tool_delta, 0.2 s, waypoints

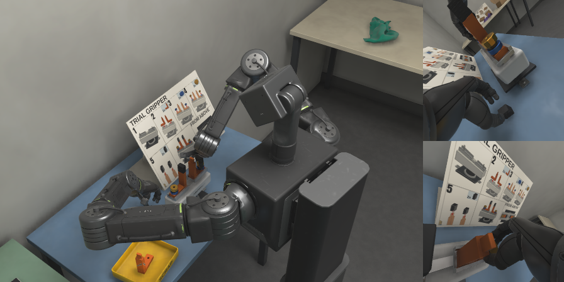R -48 1133 1205, 0 100 0, -15 0 99, 20, tips 12 23 104, 20 56 105, 5 57 104, -8 34 48, -18 34 43. L -218 1222 1097, 0 100 0, -58 0 -81, 27, tips 12 -20 104, 20 -59 106, 5 -59 105, -8 -34 55, -18 -33 50. Base. Camera 2035, 0 65 76, 100 1 0

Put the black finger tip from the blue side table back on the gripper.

R500500500500500500485t502514496i499494498m500494498r500501499l500500500 L500500500500500500501t500500500i500500500m500500500r500500500l500500500 B500500500
